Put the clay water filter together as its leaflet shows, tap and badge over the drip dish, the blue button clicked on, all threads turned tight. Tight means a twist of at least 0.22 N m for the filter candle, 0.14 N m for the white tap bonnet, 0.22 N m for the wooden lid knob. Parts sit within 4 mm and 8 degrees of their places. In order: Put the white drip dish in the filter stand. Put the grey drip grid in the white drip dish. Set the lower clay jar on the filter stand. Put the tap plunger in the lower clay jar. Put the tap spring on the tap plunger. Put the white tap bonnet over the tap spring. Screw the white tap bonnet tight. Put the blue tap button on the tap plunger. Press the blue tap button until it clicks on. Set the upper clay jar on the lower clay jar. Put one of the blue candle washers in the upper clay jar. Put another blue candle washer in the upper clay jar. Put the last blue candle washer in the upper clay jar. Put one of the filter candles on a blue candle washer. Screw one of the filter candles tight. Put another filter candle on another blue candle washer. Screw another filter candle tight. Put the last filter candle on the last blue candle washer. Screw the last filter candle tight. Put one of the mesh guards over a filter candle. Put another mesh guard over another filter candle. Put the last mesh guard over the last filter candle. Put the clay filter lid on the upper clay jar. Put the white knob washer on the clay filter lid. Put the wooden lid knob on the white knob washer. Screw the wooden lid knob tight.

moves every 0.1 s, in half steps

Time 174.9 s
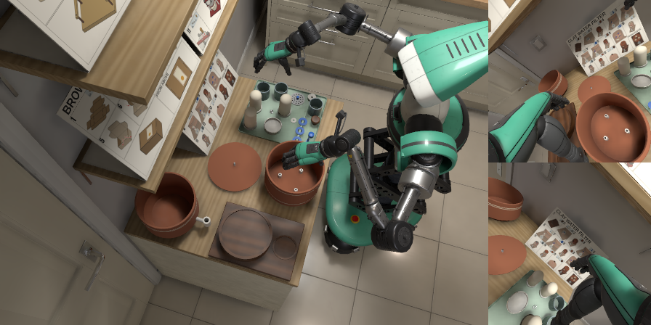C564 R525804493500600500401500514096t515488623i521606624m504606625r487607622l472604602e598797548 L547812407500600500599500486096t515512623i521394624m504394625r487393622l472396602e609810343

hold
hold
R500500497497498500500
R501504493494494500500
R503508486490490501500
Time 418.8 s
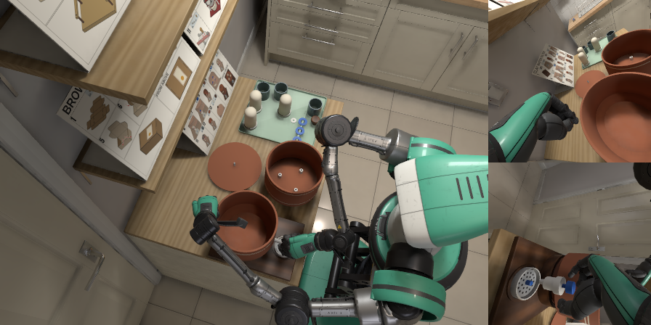C564 R535849349462575555418500443029t515517624i515577625m507544573r490539563l479538557e565772412 L473818362500600500508500400000t517446620i525449626m506455622r490459560l479460555e530804290

Rr500500502 Lt497510502r499499499
L500498500t497510502i500502500
Rr500501501l500501501 Lt497510502m500495503r500500501l500500501
Rr500501501 Li500501500
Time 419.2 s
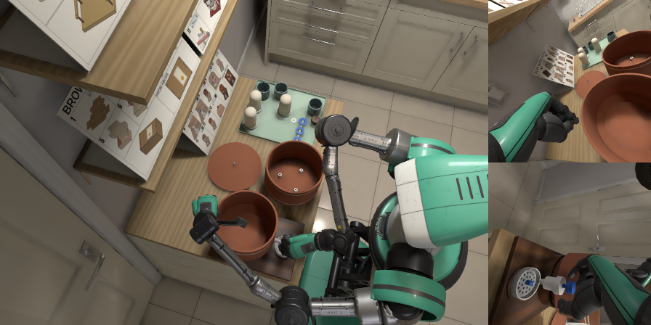C564 R535849349462575555418500443028t515517624i515576625m507544574r490540565l479538559e565772412 L473817362500600500508500400000t516448619i526450626m505456622r490458560l478460554e530803290

Lt496509502
Lt496509502i501499500m499494504
R503500500 Lt496509502
Lt496509502i501498501m499493504
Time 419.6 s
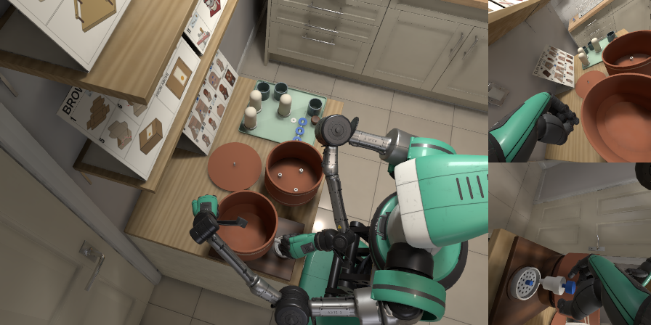C564 R535849349462575555418500443028t515517624i515576625m507544574r490540566l479539559e565772412 L473817362500600500508500400000t516449618i526451625m505457622r490459560l478460555e530803290

hold
hold
R501490499t500505500i500496500 Lt496508502
R500484497
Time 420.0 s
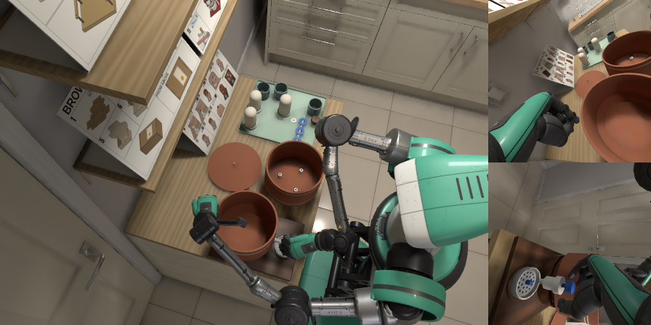C564 R535848349462575555418500443025t515519624i515574625m507544574r490540566l479539559e565772413 L473817362500600500508500400000t516451617i527449626m505456622r490459560l478460555e530803290

R499486499i500496500
Rt500504500i500496500
Rt500504500i500496500
Rt500504500i500496500 Lt495517503i501498500m500493504r500501506l501501505
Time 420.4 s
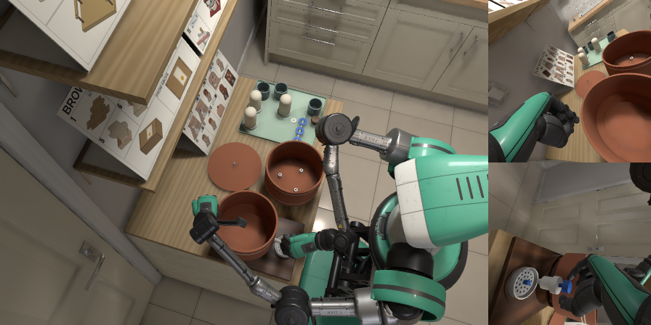C564 R535847349462575555418500443018t515524624i515570625m507544574r490540566l479539559e565771413 L473817362500600500508500400000t516452618i527448626m504454623r490459560l478460555e530803290

Rt500504500i500496500 Lt496514503i501498501
Rt500504500i500496500 Lt496512502i500499500
Rt500504500i500496500 Lt499505501i499500500l500500501
Rt500504500i500496500 Lt501502502i498501500
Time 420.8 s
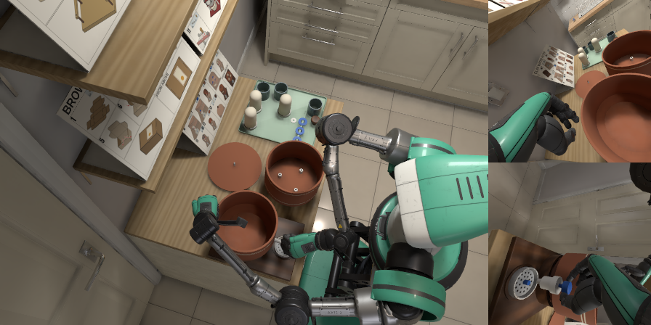C564 R535847349462575555418500443011t515528624i515565625m507544574r490540566l479539559e565771413 L473817362500600500508500400004t512467621i527447626m504448627r490460566l479461560e530803290

Rt500504500i500496500 Li498501500m501501499
Rt500502500i499500500 Lt502499501i498505499m501504498
Rt500506498i501493498r500500499 Lt503486496i496510496m500509495r500500498l500499498
Rt501513496i502486496m500500497r500500497l501500497 Lt504475490i495515493m499513492r500500497l501500497
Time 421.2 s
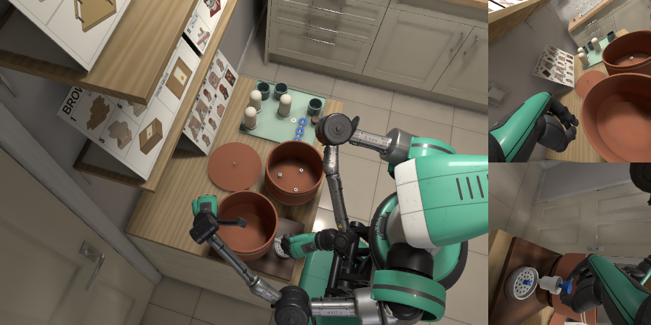C564 R535847349462575555418500443008t515530624i515564625m507544574r490540566l479539559e565771413 L473817362500600500508500400000t514462621i523455624m505454624r490460565l479461558e530803290

Rt501519493i503480493 Lt504475489i496511494m499512492l501500497
Rm500500497r500500497 Lt503485494i498504498m499506496r500500497l501499497
Rt501519494i503481493m500500497r500500497l501500497 Lt502492498i500499500m498502499r500500497l501500498
Rm500500497 Lt501501501i503497501m499498501r500500497l500500498
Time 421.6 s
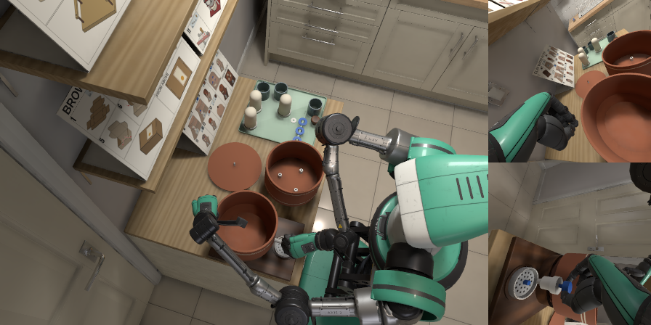C564 R535847349462575555418500443007t515532624i515563625m507544570r490540562l479539556e565771413 L473817362500600500508500400000t514459620i523454624m503454623r490460561l479460555e530803290

Rm500500497r500500497 Lt501507502i502496502m502496502r500500497l500500498
Rm500500497r500500497l500500498
Lr499499499l500499499
Rm500500497r500501497l500501498 Lt501491497i498505498m500505497r499498500l500499500
